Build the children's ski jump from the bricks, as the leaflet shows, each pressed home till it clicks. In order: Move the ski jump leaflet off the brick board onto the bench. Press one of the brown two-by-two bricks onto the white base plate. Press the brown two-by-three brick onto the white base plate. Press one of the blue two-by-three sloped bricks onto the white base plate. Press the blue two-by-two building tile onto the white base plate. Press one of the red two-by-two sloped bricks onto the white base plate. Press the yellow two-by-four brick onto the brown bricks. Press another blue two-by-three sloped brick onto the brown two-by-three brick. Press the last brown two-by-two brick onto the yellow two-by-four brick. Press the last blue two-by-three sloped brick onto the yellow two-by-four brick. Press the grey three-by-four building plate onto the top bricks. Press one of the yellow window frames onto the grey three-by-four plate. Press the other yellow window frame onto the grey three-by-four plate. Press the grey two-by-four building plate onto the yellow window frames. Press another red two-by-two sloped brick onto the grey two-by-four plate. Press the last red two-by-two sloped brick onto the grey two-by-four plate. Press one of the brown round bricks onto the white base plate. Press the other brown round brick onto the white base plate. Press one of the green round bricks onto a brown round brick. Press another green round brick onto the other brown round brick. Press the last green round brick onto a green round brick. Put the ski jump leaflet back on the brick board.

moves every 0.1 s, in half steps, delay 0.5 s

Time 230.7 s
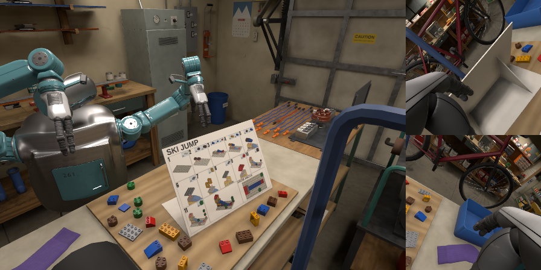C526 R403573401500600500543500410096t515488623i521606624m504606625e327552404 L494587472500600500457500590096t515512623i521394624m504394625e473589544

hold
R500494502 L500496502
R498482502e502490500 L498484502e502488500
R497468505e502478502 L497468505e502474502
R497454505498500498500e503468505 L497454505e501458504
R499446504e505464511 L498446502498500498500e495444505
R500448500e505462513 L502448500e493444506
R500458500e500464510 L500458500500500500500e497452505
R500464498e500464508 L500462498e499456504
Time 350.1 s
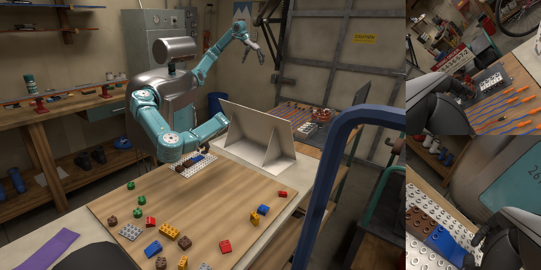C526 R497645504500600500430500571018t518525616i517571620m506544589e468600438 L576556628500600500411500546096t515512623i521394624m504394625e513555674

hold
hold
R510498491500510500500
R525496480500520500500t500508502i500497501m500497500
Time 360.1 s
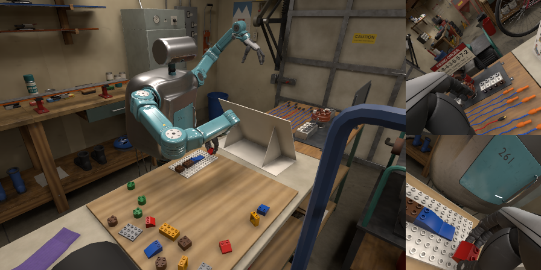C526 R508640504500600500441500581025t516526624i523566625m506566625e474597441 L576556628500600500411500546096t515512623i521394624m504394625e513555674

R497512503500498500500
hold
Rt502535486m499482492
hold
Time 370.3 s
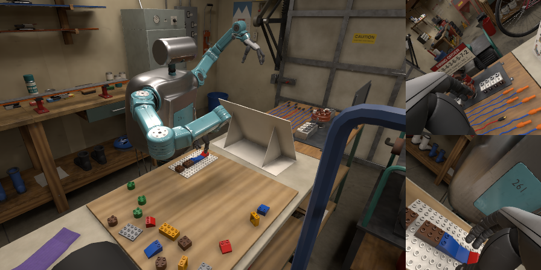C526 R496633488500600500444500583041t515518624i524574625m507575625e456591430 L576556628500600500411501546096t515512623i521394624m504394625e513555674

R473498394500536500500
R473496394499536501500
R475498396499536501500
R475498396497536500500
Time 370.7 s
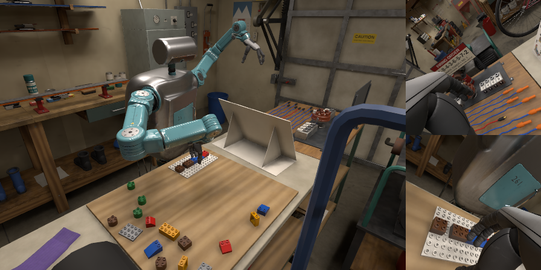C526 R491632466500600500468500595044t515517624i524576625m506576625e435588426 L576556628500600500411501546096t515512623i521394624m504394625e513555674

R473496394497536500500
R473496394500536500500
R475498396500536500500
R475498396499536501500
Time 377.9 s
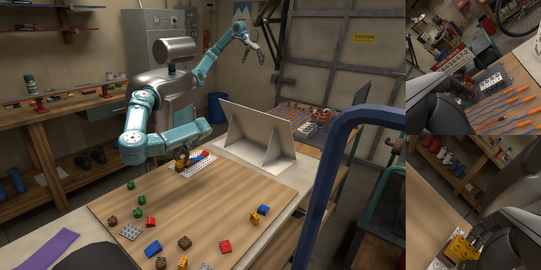C526 R475642480500600501425499566025t514528624i524568625m506568625e439594427 L576556628500600500411500546096t515512623i521394624m504394625e513555674

R500502506
R499502501
R496504498
R497512500
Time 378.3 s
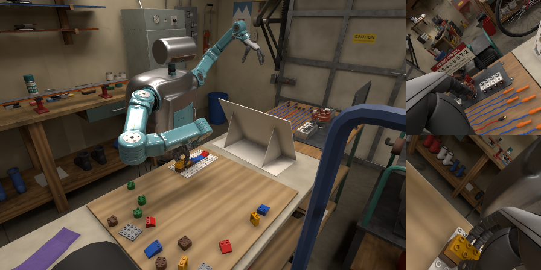C526 R475642480499600501425499566025t514528624i524568625m506568625e439594427 L576556628500600500411500546096t515512623i521394624m504394625e513555674

R499520499
R499528499
R499530499
R499530499t505536485i498483495
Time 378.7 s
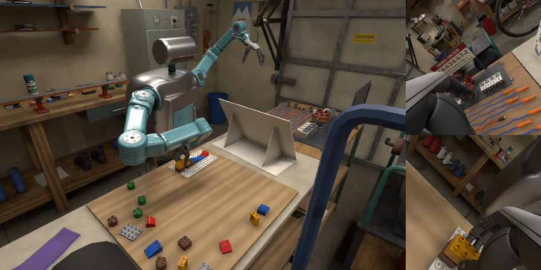C526 R475642480500600501425499566025t514527624i524567625m505568625e438594427 L576556628500600500411500546096t515512623i521394624m504394625e513555674

hold
hold
hold
R499512499t502519494i499492498m500491497
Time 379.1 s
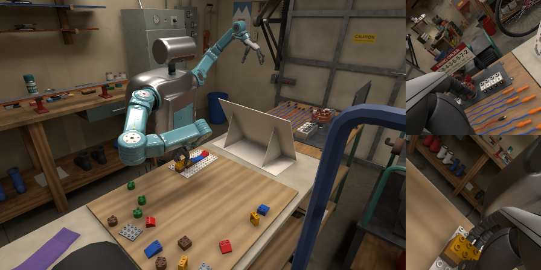C526 R475644480500600501425499566025t514527624i524567625m505567624e438595427 L576556629500600500411501546096t515512623i521394624m504394625e513555674

R499502499t499500500i500499500m500499500
R500502497t500499500i500501500m500501500
Rt500499500i500502500m500501500
Rt500499500i500502500m500502500
R500502500t500498500i500502500m500502500
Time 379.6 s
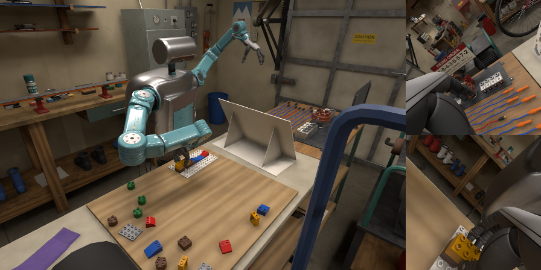C526 R475644480500600501425499566026t514526624i524567625m505567624e438595427 L576556628500600500411500546096t515512623i521394624m504394625e513555674

R500500500t501494500i500506500m500506500
Rt501495500m501506500
R500496500t501498500i500503500m501503500
R504478496500504500500t501497500i500503500m501503500
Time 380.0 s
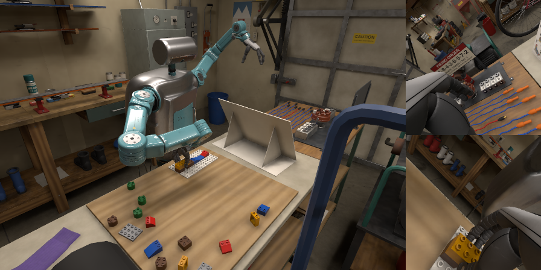C526 R475644480500600501425499566031t514524624i524570625m505570625e438595427 L576556628500600500411500546096t515512623i521394624m504394625e513555674

R509460492500510500500i500501500
R520460484500522500500t500498500
R531470477500532500500
R534482472501536501500
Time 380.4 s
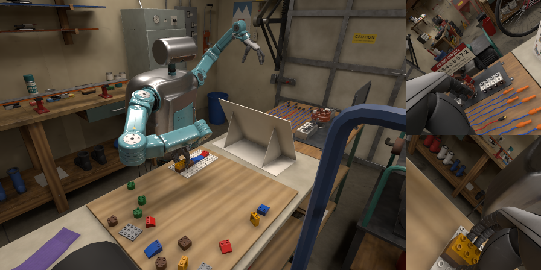C526 R475644480500600501425499566040t515519624i524575625m506575625e438595427 L576556628500600500411500546096t515512623i521394624m504394625e513555674

R535488470500538500500
R535490470500540500500
R537492472500540500500
R535494470500538500500
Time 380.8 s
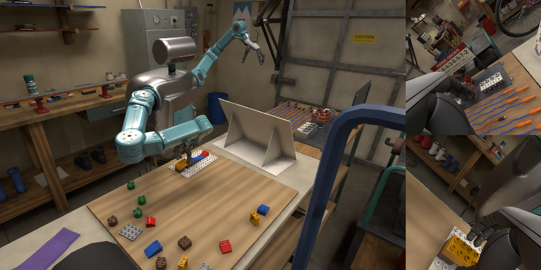C526 R480636476500600501438499578044t515517624i524576625m507577625e437592427 L576556628500600500411500546096t515512623i521394624m504394625e513555674

R535496470499538499500
R535498470499540499500e487490498
R535498470500540500500e493488498
R535498470500540500500
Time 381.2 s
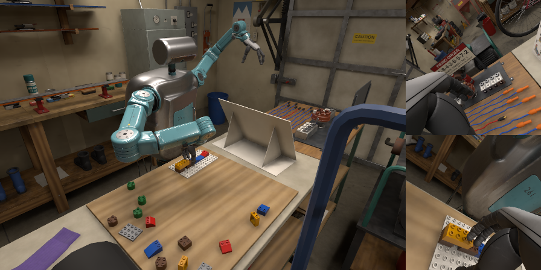C526 R486634470499600501459499591044t515517624i524576625m507577625e434590426 L576556628500600500411500546096t515512623i521394624m504394625e513555674

R537498472500538500500
R537498472499538499500
R535498470499538499500
R535498470500540500500
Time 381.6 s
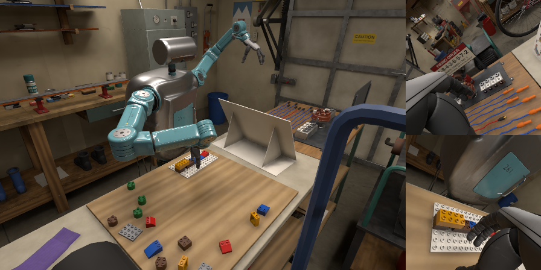C526 R495633463500600501491499600044t515517624i524576625m507577625e432589426 L576556628500600500411500546096t515512623i521394624m504394625e513555674

R535500470500540500500
R535500470500540500500
R535498470500538500500
R535498470499538499500
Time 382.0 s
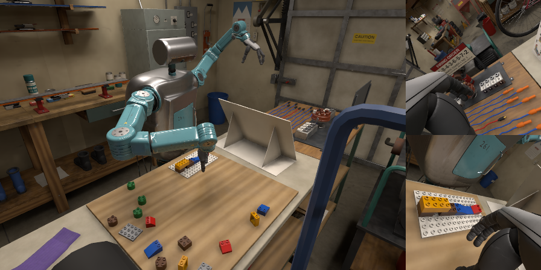C526 R501633458500600501516499599044t515517624i524576625m507577625e431588426 L576556628500600500411500546096t515512623i521394624m504394625e513555674

R537498472499540499500
R535498470500540500500
R535498470500538500500
R537498472499538499500
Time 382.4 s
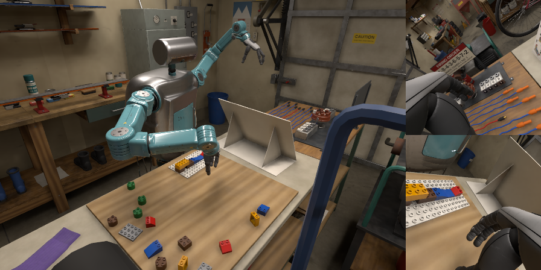C526 R510633451500600501547499589044t515517624i524576625m507577625e431588426 L576556628500600500411500546096t515512623i521394624m504394625e513555674

R537498472499540499500
R535498470500540500500e510488499
R535498470500538500500e513488499
R535498470499538499500e511496500
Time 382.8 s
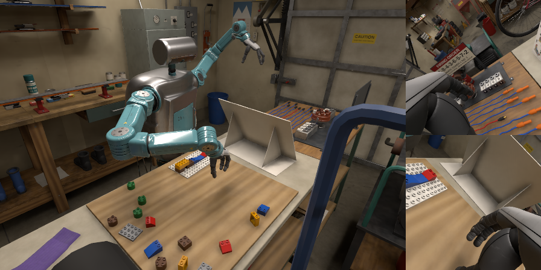C526 R518632444500600501570499571044t515517624i524576625m507577625e432588426 L576556628500600500411500546096t515512623i521394624m504394625e513555674

R535500470499540499500
R537500472500540500500
R535498473500538500500
R535498470500538500500
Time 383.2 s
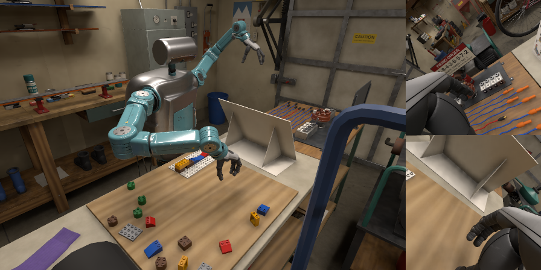C526 R525632438500600501587499549044t515517624i524576625m507577625e434587426 L576556628500600500411500546096t515512623i521394624m504394625e513555674

R535498470500540500500
R535500470500540500500
R537500472499540499500
R537500472497540500500
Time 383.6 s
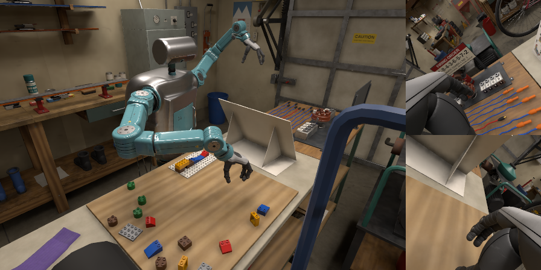C526 R532632433500600501597500525044t515517624i524576625m507577625e438587426 L576556628500600500411500546096t515512623i521394624m504394625e513555674

R537500472499538501500
R535502470500538500500
R535504470500540500500e538492509
R534506472499540499500
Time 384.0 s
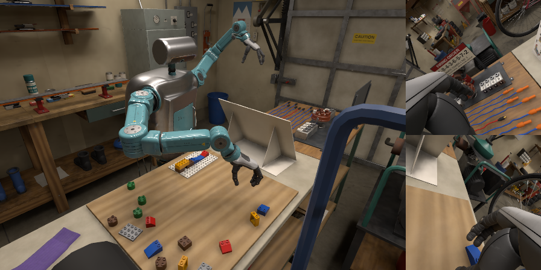C526 R539632426500600501600500496044t515517624i524576625m507577625e443587427 L576556628500600500411500546096t515512623i521394624m504394625e513555674

R534506472499538499500
R531510474500534500500
R526514478500528500500
R518524487500518500500
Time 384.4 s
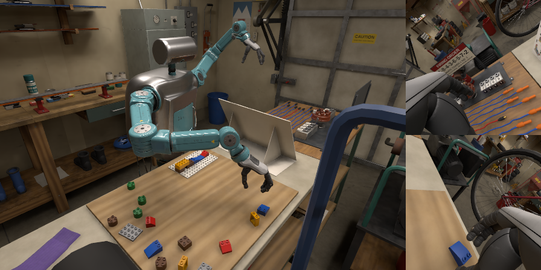C526 R547632420500600500595500468044t515517624i524576625m507577625e451586428 L576556628500600500411500546096t515512623i521394624m504394625e513555674

R507528493499508499500
R503520497
R500510500499502501500
hold
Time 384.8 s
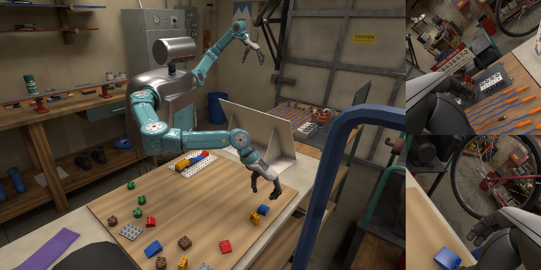C526 R554634415500600501584500445044t515517624i524576625m507577625e460586431 L576556628500600500411500546096t515512623i521394624m504394625e513555674

R500500500500500500500
hold
hold
hold
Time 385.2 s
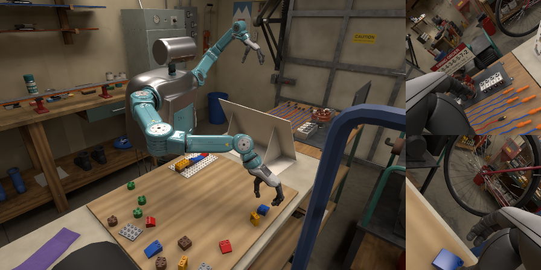C526 R555638414500600500581500442044t515517624i524576625m507577625e462588432 L576556628500600500411500546096t515512623i521394624m504394625e513555674

R500518503
R498538504
R500548503
R500546500t500503500i500498500m500498500
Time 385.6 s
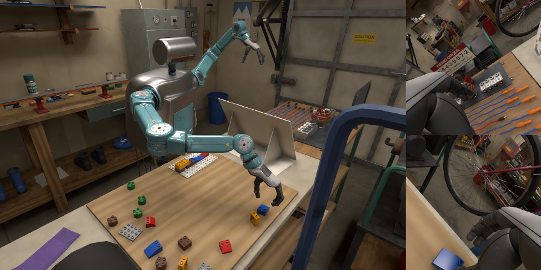C526 R555638414500600500581500442044t515517624i524576625m507577625e461588432 L576556628500600500411500546096t515512623i521394624m504394625e513555674

R500538503t500505500i500496500m500496500
R500528503t500505500i500496500
R500514500t500504500i500496500m500496500
Rt500504500i500496500m500496500
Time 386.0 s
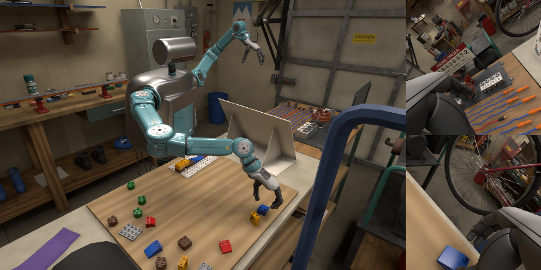C526 R554645414500600500581500442044t515517624i524576625m507577625e462591433 L576556628500600500411500546096t515512623i521394624m504394625e513555674

Ri500496500
R500500500t500504500i500496500m500496500
Rt500499500i500501500m500496500
Rm500496501
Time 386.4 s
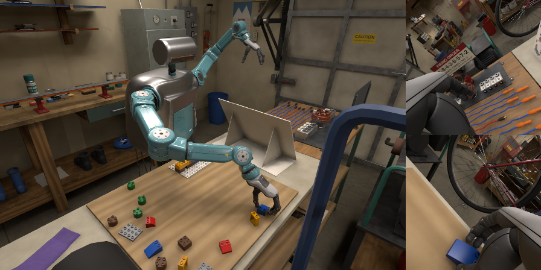C526 R555651415500600500581500442035t515522624i524572625m507573625e462594433 L576556628500600500411500546096t515512623i521394624m504394625e513555674

Rt500507498i499497499m500498499
Rt502523494i498489498m499493497
Rt503535487i498483495m499487494
R500488503t504535486i498482495m499484493
R500464508t504535486i498481494m499483493
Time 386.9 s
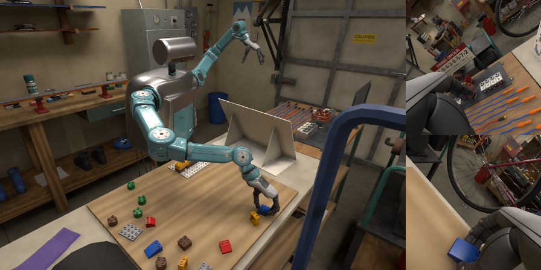C526 R555651415500600500581500442031t515523624i524570625m507568625e462594433 L576556628500600500411500546096t515512623i521394624m504394625e513555674

R499446523t504534486e495472494
R497442547500502500500e495468494
R494442568
R494446579
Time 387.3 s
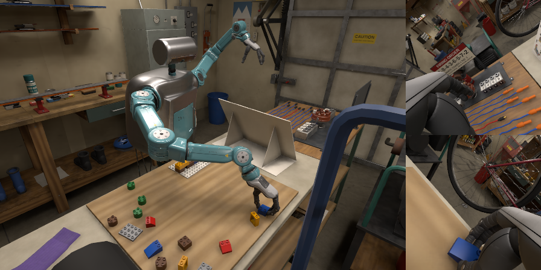C526 R554650415500600500581500442026t515527624i524568625m506568625e462594433 L576556628500600500411500546096t515512623i521394624m504394625e513555674

R494452582501502501500
R495458580
R496466569
R498472557500502500500
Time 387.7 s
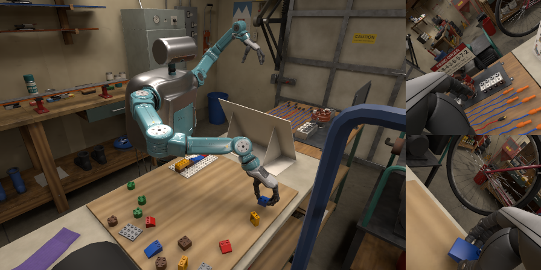C526 R554640422500600500581499441025t515527624i524567625m506568625e461588432 L576556628500600500411500546096t515512623i521394624m504394625e513555674

R497482538
R499492517
R500498503
hold
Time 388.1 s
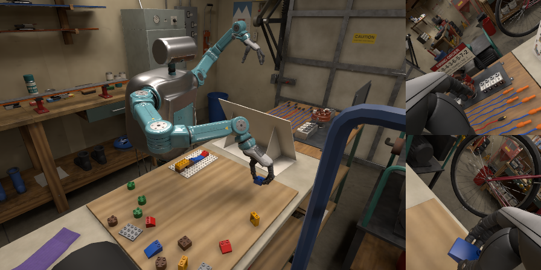C526 R553630439500600500580500440025t515527624i524567625m506568625e463585432 L576556628500600500411500546096t515512623i521394624m504394625e513555674

hold
R500500500 B499498500
B495490500
B490480499
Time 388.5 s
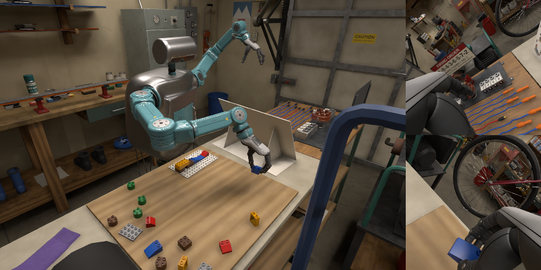C526 R552627445500600500580500440025t515527624i524567625m506568625e464584433 L576556628500600500411500546096t515512623i521394624m504394625e513555674

B486470498
B482461498
B478453498
B475448498
B473445498
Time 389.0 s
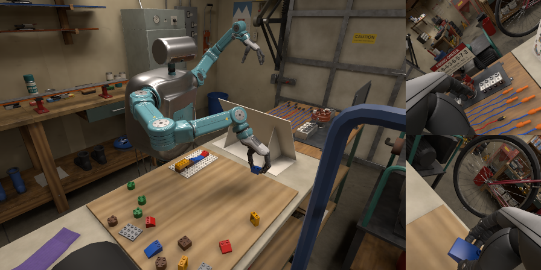C526 R550627444500600500580500440025t515527624i524567625m506568625e460584430 L574557627500600499411500546096t515512623i521394624m504394625e510555671

B473443498
B473443498
B474445498
B476449498
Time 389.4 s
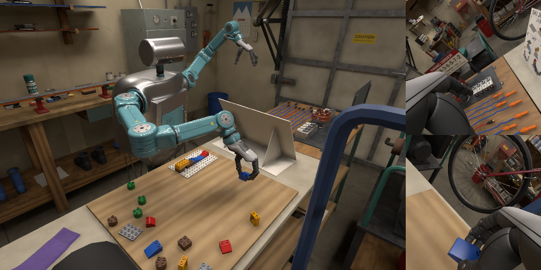C526 R533627430500600500579500439025t515527624i524567625m506568625e442584417 L558556613500600500412500547096t515512623i521394624m504394625e493555658

B479455498
B482463498
B486471498
B491481499
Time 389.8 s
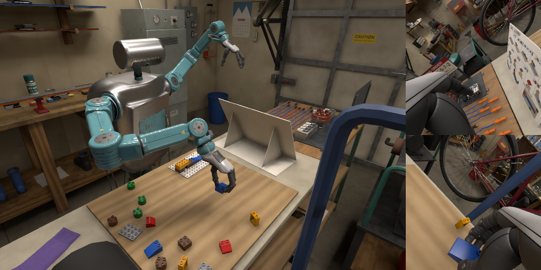C526 R506627411500600500579500439025t515527624i524567625m506568625e418584400 L533556593500600500412500548096t515512623i521394624m504394625e471555640

B496491500
hold
hold
hold
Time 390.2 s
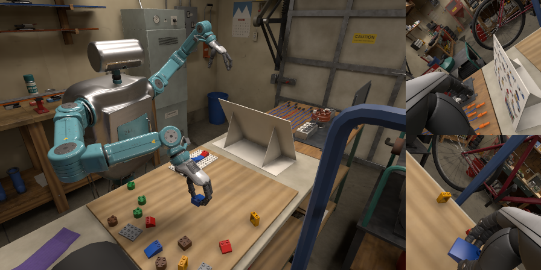C526 R490627399500600500579500438025t515527624i524567625m506568625e402584389 L517556581501600500412501548096t515512623i521394624m504394625e456555629

hold
hold
hold
R497496528500506500500
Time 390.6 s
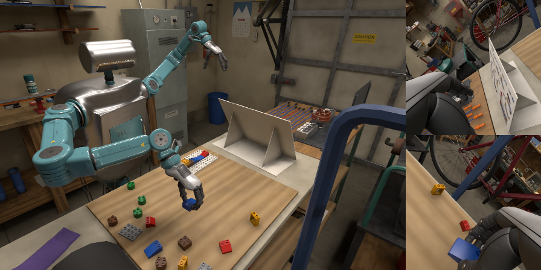C526 R488627397500600500579500438025t515527624i524567625m506568625e400584387 L516556580500600500412500548096t515512623i521394624m504394625e454555627

R492492555500510500500
R490490582500512500500
R488490595500512500500
R491492603500508500500
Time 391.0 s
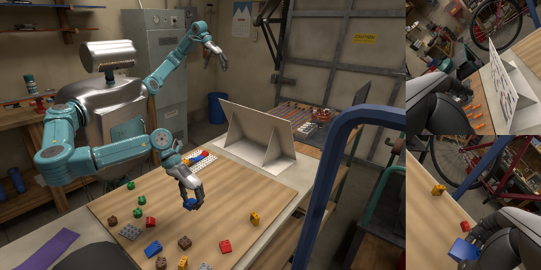C526 R488627397500600500578500438025t515527624i524567625m506568625e400584387 L516556580500600500412500548096t515512623i521394624m504394625e454555627

R494494606e556492535
R499498609500494503500e556492538
R503500608500486503500e554498542
R509504608500478500500e550502543
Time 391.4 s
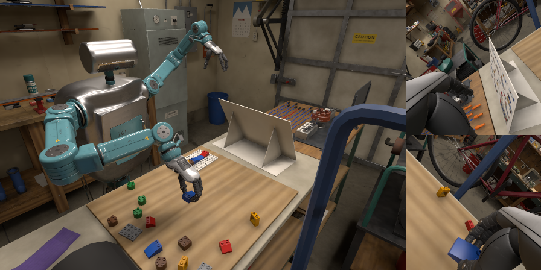C526 R486625410500600500574500433025t515527624i524567625m506568625e406584390 L516556580500600500412500548096t515512623i521394624m504394625e454555627

R509510608500474500500e547504546
R509512608501476501500e548506553
R506512608503484500500e548508556
R501514608
